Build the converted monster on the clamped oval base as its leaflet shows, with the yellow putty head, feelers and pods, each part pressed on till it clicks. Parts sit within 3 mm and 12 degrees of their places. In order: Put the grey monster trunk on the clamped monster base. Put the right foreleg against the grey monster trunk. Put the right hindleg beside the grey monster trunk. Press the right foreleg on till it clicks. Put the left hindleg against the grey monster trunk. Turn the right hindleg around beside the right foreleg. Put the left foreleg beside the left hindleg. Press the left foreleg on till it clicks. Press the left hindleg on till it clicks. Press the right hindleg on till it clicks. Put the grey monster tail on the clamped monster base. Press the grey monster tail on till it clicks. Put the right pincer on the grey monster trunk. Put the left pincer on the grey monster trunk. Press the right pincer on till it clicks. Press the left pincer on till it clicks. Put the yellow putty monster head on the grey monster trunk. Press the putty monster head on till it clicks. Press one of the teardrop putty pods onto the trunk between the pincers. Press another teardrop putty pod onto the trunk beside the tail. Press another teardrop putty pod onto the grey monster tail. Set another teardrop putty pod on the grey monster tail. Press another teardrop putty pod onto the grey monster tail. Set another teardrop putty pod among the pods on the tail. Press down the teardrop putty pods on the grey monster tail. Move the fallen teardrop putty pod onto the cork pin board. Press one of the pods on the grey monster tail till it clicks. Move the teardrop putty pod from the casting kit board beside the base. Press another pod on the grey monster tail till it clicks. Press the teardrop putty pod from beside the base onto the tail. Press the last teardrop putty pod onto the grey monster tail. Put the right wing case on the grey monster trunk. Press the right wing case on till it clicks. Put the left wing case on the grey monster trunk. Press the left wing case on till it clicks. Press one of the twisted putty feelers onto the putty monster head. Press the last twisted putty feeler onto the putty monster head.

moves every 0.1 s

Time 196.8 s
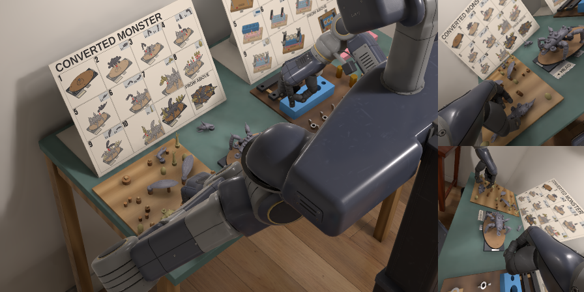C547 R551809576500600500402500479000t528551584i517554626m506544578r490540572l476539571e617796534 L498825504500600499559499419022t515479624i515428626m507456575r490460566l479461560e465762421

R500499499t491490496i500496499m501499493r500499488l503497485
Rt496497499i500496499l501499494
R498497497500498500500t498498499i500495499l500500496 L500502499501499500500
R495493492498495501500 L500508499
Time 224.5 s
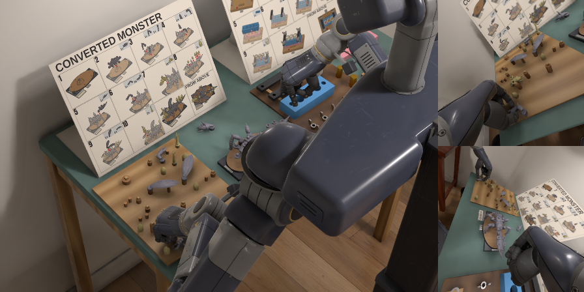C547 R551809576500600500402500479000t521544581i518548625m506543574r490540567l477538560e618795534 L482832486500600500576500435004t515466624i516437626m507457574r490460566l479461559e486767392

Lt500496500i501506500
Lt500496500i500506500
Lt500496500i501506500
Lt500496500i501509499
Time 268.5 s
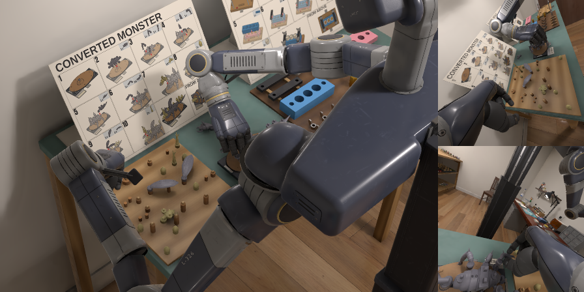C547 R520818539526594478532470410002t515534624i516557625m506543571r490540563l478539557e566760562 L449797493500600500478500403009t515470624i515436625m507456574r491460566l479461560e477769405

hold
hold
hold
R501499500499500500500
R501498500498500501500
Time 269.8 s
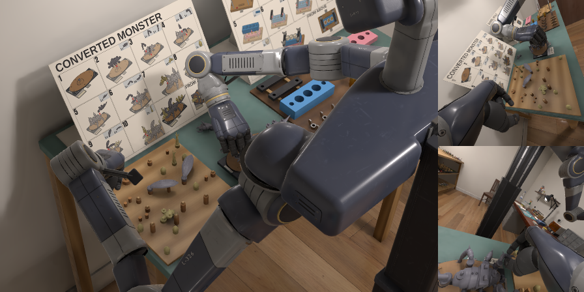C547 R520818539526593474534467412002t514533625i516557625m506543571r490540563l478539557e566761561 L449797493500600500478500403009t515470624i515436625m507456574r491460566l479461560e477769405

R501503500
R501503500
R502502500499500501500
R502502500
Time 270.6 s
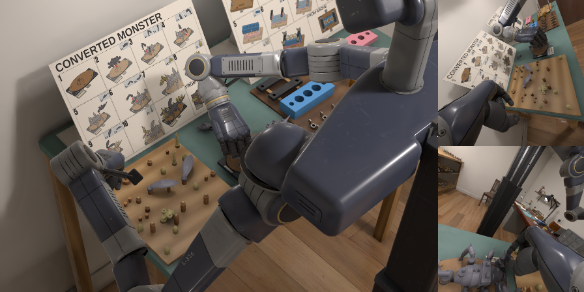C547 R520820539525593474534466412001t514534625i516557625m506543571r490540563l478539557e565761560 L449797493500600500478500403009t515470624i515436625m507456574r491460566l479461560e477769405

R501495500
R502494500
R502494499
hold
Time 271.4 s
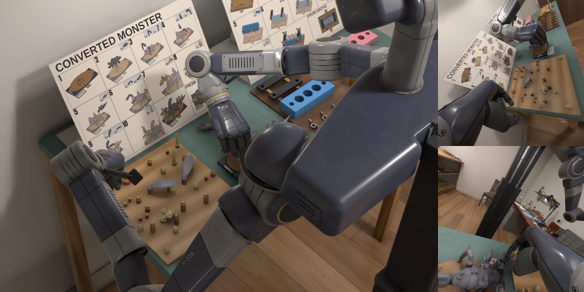C547 R520818539525593474534466412001t515534624i516558626m506543571r490540563l478539557e566761561 L449797493500600500478500403009t515470624i515436625m507456574r491460566l479461560e477769405

hold
hold
hold
R502500500
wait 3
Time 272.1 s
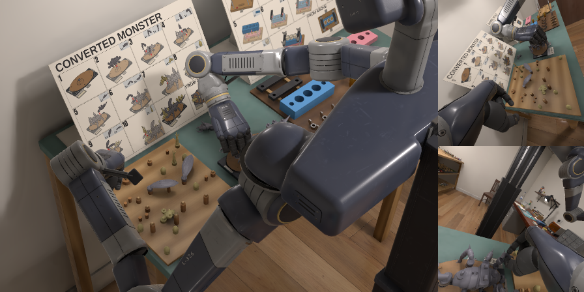C547 R520818539525593474534466412001t515535624i516558626m506543571r490540563l478539557e566761561 L449797493500600500478500403009t515470624i515436625m507456574r491460566l479461560e477769405

R502497500498501503500t500501500i500497499
R503496500496501506500
R503497501495501508500
R503498502494502508500t501503499
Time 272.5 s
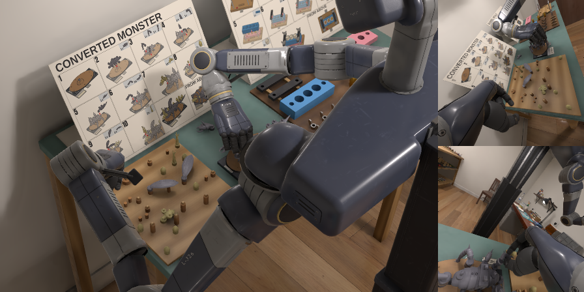C547 R520817539518593469536465414001t514534625i516557625m506543570r490540563l478539557e569762562 L449797493500600500478500403009t515470624i515436625m507456574r491460566l479461560e477769405

R503500501495502507500
R502502501496501506500
hold
R502500500
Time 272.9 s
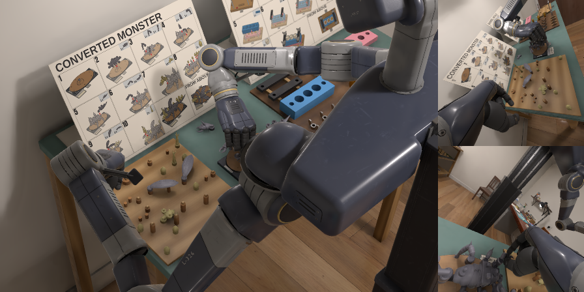C547 R520817540510592463537462415001t515534624i516557625m506543570r490540563l478539557e573764563 L449797493500600500478500403009t515470624i515436625m507456574r491460566l479461560e477769405

hold
hold
R502500499501500500500
R501501498502499500500
hold
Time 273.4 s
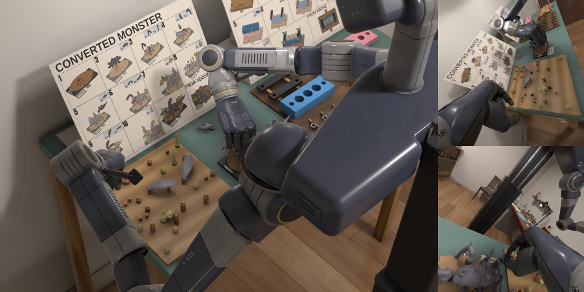C547 R520818539510593465538463415001t515534624i516557625m506543570r490540563l478539557e573764563 L449797493500600500478500403009t515470624i515436625m507456574r491460566l479461560e477769405

hold
R502501500
R502502500
R502503500
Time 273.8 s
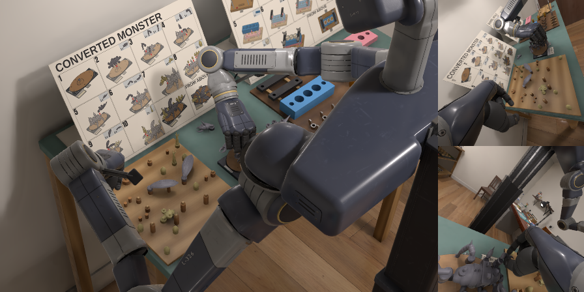C547 R520819539510593465538464415001t515534624i516557625m506543570r490540563l478539557e573764563 L449797493500600500478500403009t515470624i515436625m507456574r491460566l479461560e477769405

R501503500
R501502500
R502502500
hold
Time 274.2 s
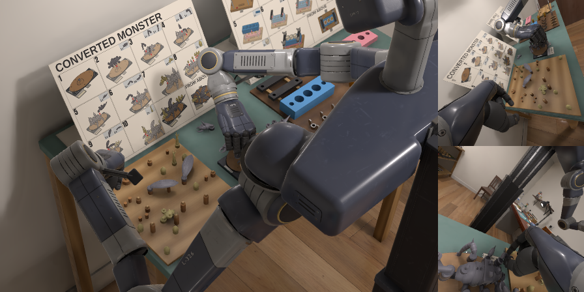C547 R520820539510593465538464415001t515534624i516557625m506543570r490540563l478539557e572765563 L449797493500600500478500403009t515470624i515436625m507456574r491460566l479461560e477769405

hold
hold
Rt500501500i500499500 L503495501500496500500t500501500i500499500
Rt500499500i500499500 L505492502500491500500
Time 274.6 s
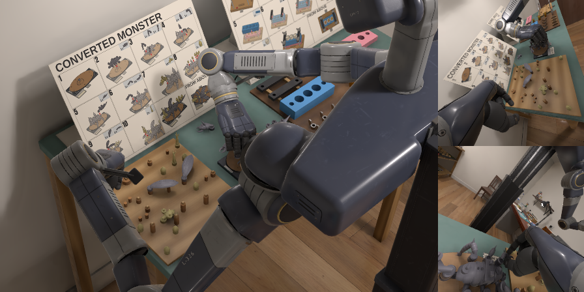C547 R520820539510593465538464415001t515534624i516557625m506543570r490540563l478539557e572765563 L449797493500600500478500402009t515470625i515436625m507456574r491460566l479461560e477769405

Rt500498500i500501500 L508493502500485501500
Rt500497500i500503500 L510497502499479501500e509506494
R501496500t500497500i499504500e499496502 L512499503499474500500e511509495
R501492500t500498500i499505500m500500501r500500501l500500501e500495504 L514499504500471501500e513512499
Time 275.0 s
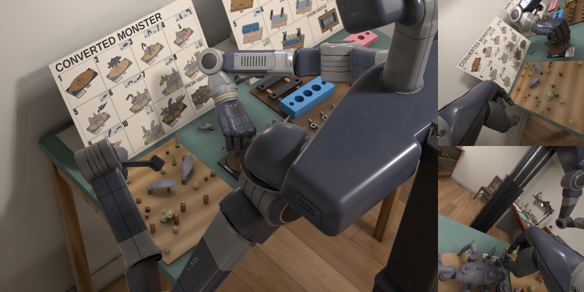C547 R520819539510593465538464415005t515531624i516559626m506543570r490540563l478539557e572764563 L453795494500600499510499400011t515471625i515435625m507456574r491460566l479461560e481772403

R502486500m500500502r500500502l500500502e502495504 L514499505500470501500
R502479500500501500500m500500502e504495506 L514499505500469501500
R503471502501503499500m500500502r500500502e508491510 L514499505500469501500
R506469505502507498500m500500502l501500501e515488515 L514499504500469501500
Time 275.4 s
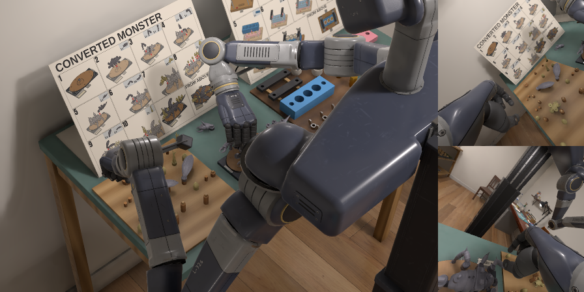C547 R520811540510593466536464414008t515530624i515563625m506543573r490540565l478539559e575762566 L458795496499600499553500415011t515471625i515435625m507456574r491460566l479461560e486778406

R512480511505515496500e527493517 L514499504500469501500
R517493517507523493500e539502514 L514500505500469501500
R519498519507527493500e544506510 L514500505500469501500
R520499520507528494500e546506507 L513500504499469501500
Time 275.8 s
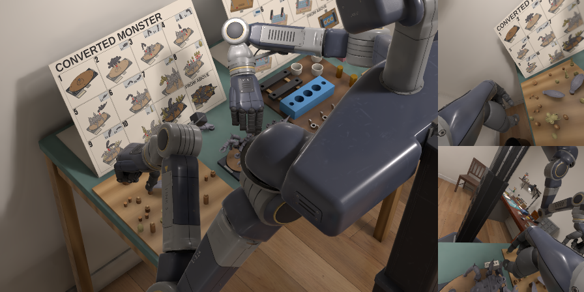C547 R526806546509596472505471404008t515530624i515563626m507543574r490540566l479539559e591761573 L464795498498600499586501448011t515471625i515435625m507456574r491460566l479461560e486783417

R520500520508528494500 L513500504499469501500
R518500518507526495500 L513499505500472502500e485496537
R512499511505518497500 L511497510502483501500e460468522
R506499505503510499500 L506498507502492500500e440438508
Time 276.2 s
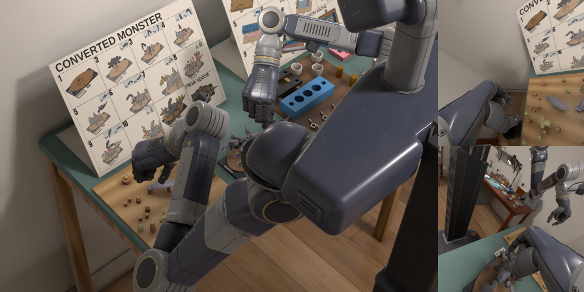C547 R533806554506598479468482407008t515530624i515563626m507543574r490540566l479539559e608764573 L469794502496600500599503483011t515471625i515435625m507456574r491460566l479461560e477779431

R503499503502506499500 L500502495498492499500e444428503
R503500502501504499500 L499503491497492499500e469453505
R503499502501504499500 L501500495499493500500e490483507
R504499503501505500500 L504499499500494500500e497495509
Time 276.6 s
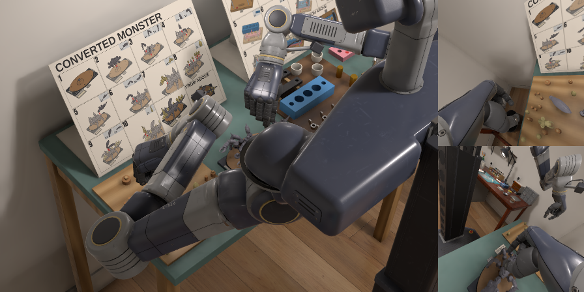C547 R534806556506598480461484409008t515530624i515563626m507543574r490540566l479539559e612764573 L469795500496600498600503494011t515471625i515435625m507456574r491460566l479461560e462760433

R505499503501505500500 L504499501500495500500e494489510
R505500502501505499500 L503500501500495500500e491482511
R504500503502505499500 L502500500500495500500e491480511
R503500503502505500500 L502500500500495500500e492482510
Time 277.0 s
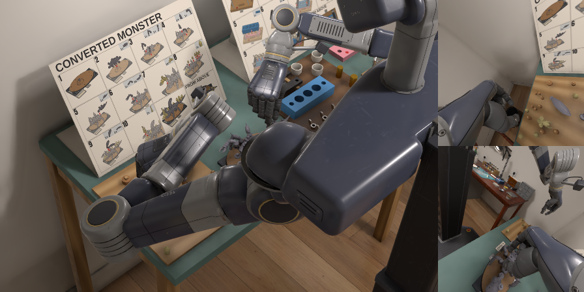C547 R536806558505598482454486412008t515530624i515563626m507543574r490540566l479539559e615764572 L470795501496600498600504502011t515471625i515435625m507456574r491460566l479461560e459753437

R503499502501504500500 L502500500500495500500e494483510
R507499506502510499500e512505494 L505499501500489500500e492472521
R514499513505520498500e525509488 L510499502500479501500e492456539
R518500518507527498500e534509485 L513500503501471502500e497454547
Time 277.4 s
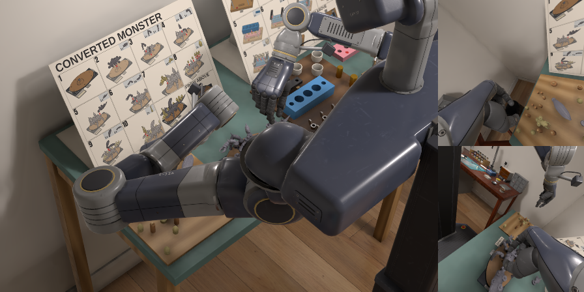C547 R539806561504599485439491421008t515530624i515563626m507543574r490540566l479539559e622767569 L472795501496600497598504521011t515471625i515435625m507456574r491460566l479461560e455740447

R519500520507528498500 L514502504501469502500e503466543
R519499519507528499500 L512516504501474501500e508480537
R518499518507528500500 L508539502500482500500e509490531
R516499516506526500500 L503550499500489500500e508504522
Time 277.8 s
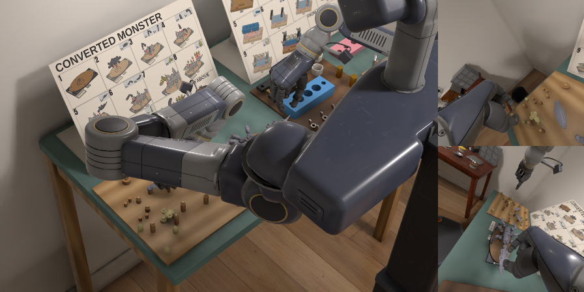C547 R547806570501600494411499454008t515530624i515563626m507543574r490540566l479539559e637770560 L477804503495600497583506555011t515471625i515435625m507456574r491460566l479461560e458730464

R513499514505522500500 L500547498e507519512
R510502510503516500500 L500536498e505521505
R506507505502510501500 L500525499e503514502
R503508502502505501500 L499514499e502507502
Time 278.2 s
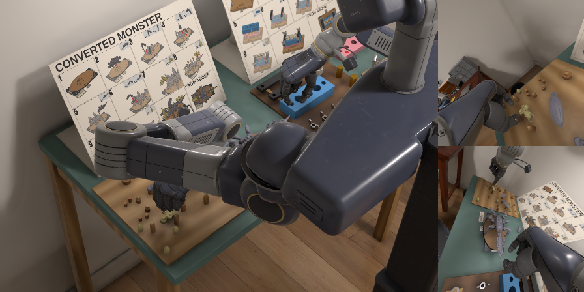C547 R551807576500600499402500478008t515530624i515563626m507543574r490540566l479539559e644773553 L477820503495600496581506559011t515471625i515435625m507456574r491460566l479461560e460737467

L500506499
R501501499
hold
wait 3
R499499499 L499499498
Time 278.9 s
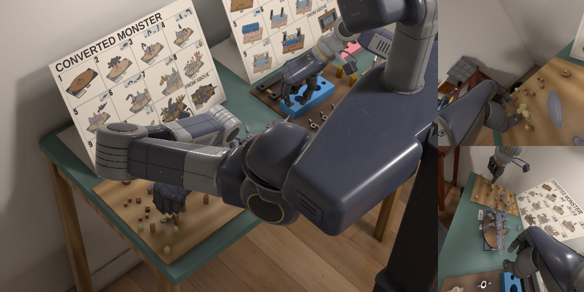C547 R551809576500600500402500479008t515530624i515563626m507543574r490540566l479539559e644773552 L477822503495600497581506559011t515471625i515435625m507456574r491460566l479461560e460738468

hold
hold
R500500498
hold
Ri500501500
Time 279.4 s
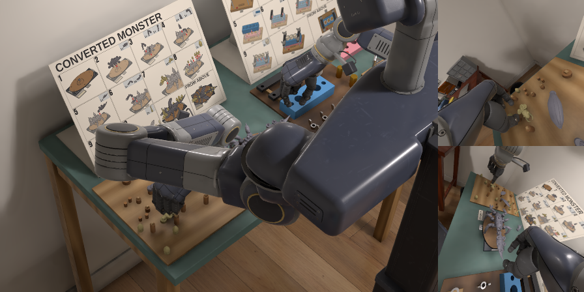C547 R551809576500600500402500479008t515530624i515563626m507543574r490540566l479539559e644774552 L477822503495600497581506559011t515471625i515435625m507456574r491460566l479461560e460738467

Rt515505500i499514501m499499504r500500502
Rt538522492i500538498m498509530r500500517l501498505
Rt549540477i503562485m496551551r497527548l497507528
Rt535553462i510559476m497596532r491578546l487540544
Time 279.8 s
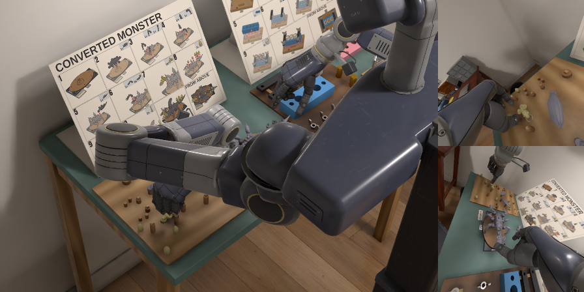C547 R551809576500600500402500479019t561557612i516613619m503570620r488550602l481541578e644774552 L477822503495600497581506559011t515471625i515435625m507456574r491460566l479461560e460738467

Rt504555456i511541475m500594500r493598516l478576524
Rt491536471i508519484r496577484l483575497
Rt494515486i503504496m502517488r501525487l494537489
Rt499499501i498493508m500500499r501504497l500510493
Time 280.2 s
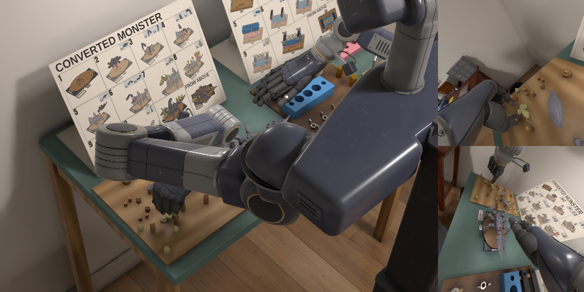C547 R551809576500600500402500479027t560601575i526640600m504647609r483637605l459615592e644774552 L477822503495600497581506559011t515471625i515435625m507456574r491460566l479461560e460738467

Rt499485510i492462525m499463517r501479512l501494504
Rt488472514i491430527m500415504r503431509l507464512
Rt475461508i494425516m502408469r506407475l515430494
Rt467458495i499447500m503439450r506430450l516433467
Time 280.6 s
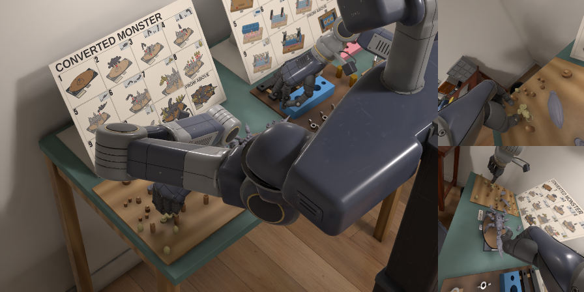C547 R551809576500600500402500479000t542569589i516566629m505552600r488552601l473560598e644774552 L477822503495600497581506559011t515471625i515435625m507456574r491460566l479461560e460738467

Rt476470493i501474496r503472454l505461460
Rt487484495
Rt495495498i501495499m500499496r500500494l504500493
R499498499t497497498i500497499l502501495 L500501499
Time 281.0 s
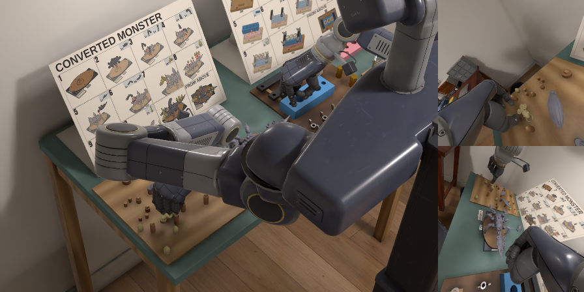C547 R551809576500600500402500479000t523546582i517550625m506544575r490540567l477538563e644774552 L477822503495600497581506559011t515471625i515435625m507456574r491460566l479461560e460738467

R495494496499501501500l501501496 L500505499501501500500
R489491491499502503500 L500510499501502500500
R478493484499503506500 L500512498
R467497477498504509500 L499511498
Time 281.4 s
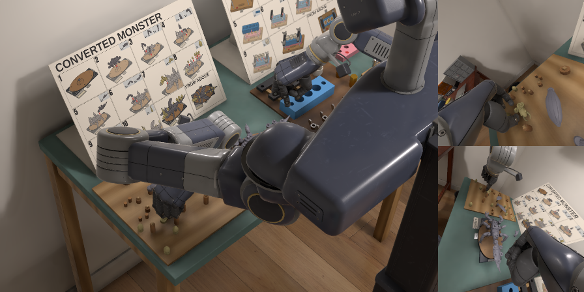C547 R543806571493600498402493483000t522544581i518546624m506543574r490540566l478539560e642775552 L477826503495600497582505557011t515471625i515435625m507456574r491460566l479461560e461740467

R459500471497506511500 L499509499
R454500468496507513500 L500506499
R453500468496507514500e478521483 L500503499
R456502470496506513500
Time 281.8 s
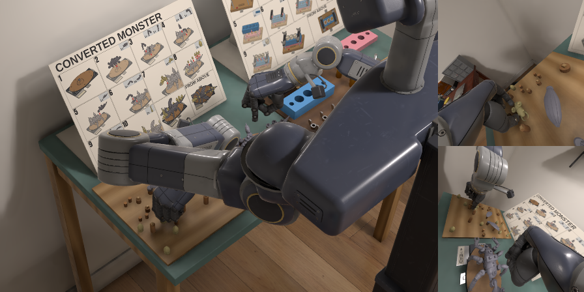C547 R523806558475596494404474493000t522544581i518546624m506543574r490540566l478539559e633785546 L476828503495600497582505557011t515471625i515435625m507456574r491460566l479461560e461742467

R469511478497504509500
R483520487498503505500
R493521494
R499516498
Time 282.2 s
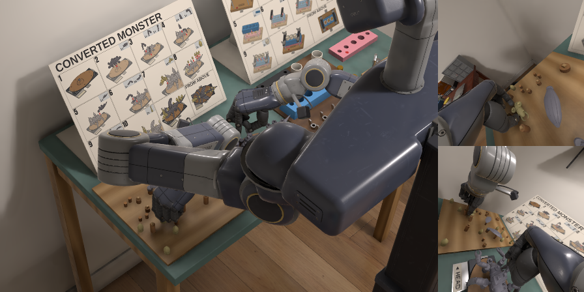C547 R515814553468594492405468498000t522544581i518546624m506543574r490540566l478539559e629790538 L476828503495600497582505557011t515471625i515435625m507456574r491460566l479461560e461742467

R501509500
R501503499500500501500
hold
hold
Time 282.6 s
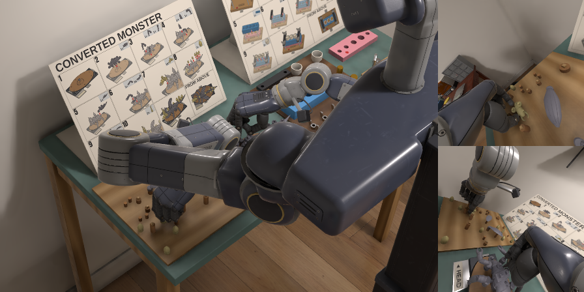C547 R515815553467594492406467498000t522544581i518546624m506543574r490540566l478539559e629791537 L476828503495600497582505557011t515471625i515435625m507456574r491460566l479461560e461742467

R501503500501500500500
R502506500
R502507500
R501506499
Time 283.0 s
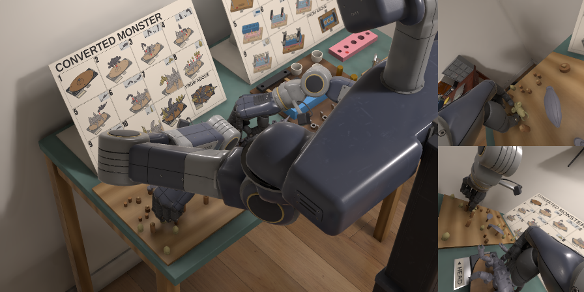C547 R516818553467594493406467497000t522544581i518546624m506543574r490540566l478539559e629791536 L476828503495600497582505557011t515471625i515435625m507456574r491460566l479461560e461742467

R500505499
R500505499
R501506499i500502501
R501508499
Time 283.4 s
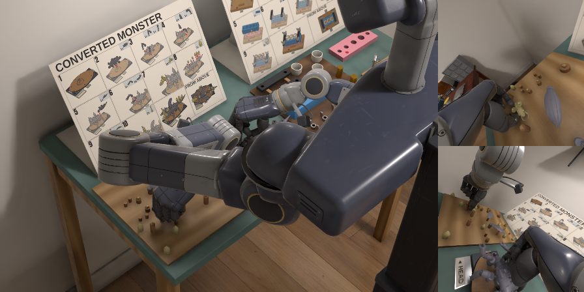C547 R516819553467594493406466498000t522544581i518545624m506543574r490540566l478539559e629791535 L476828503495600497582505557011t515471625i515435625m507456574r491460566l479461560e461742467

R500511499
R499514499i499504501
R499514500
R499514501
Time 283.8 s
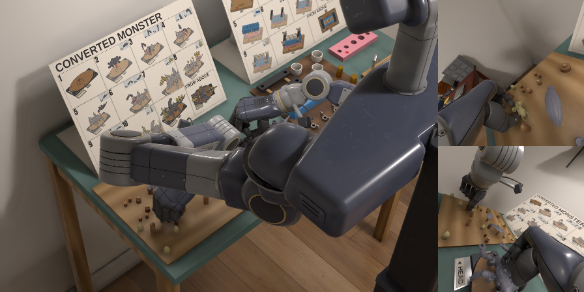C547 R516819553465593493406465498000t521544580i518545623m506543574r490540566l478539559e629791535 L477828503495600498582505557011t515471625i515435625m507456574r491460566l479461560e461742467

R499514500i499503501
R499514499
R500514498
R501514498
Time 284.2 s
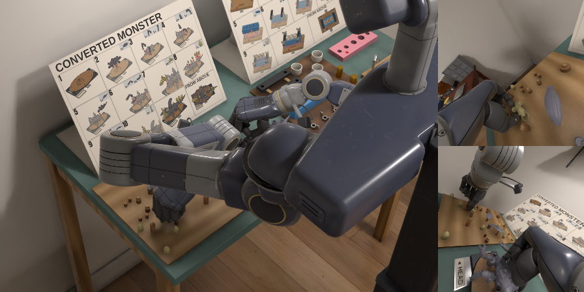C547 R516819553465593493406465498000t521544580i518545623m506543574r490540566l478539559e629792535 L477828503495600497582505557011t515471625i515435625m507456574r491460566l479461560e461742467

R502514499i499505502 L500500500
hold
R501514500
Ri499507502
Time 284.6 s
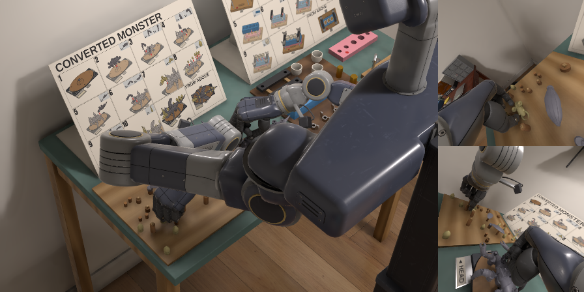C547 R516819553465593493406465498000t521544580i517546624m506543574r490540566l478539559e630792534 L477828503495600498582505557011t515471625i515435625m507456574r491460566l479461560e461742467

hold
hold
R499507500i499507502
R498500500
R498493499i498508502
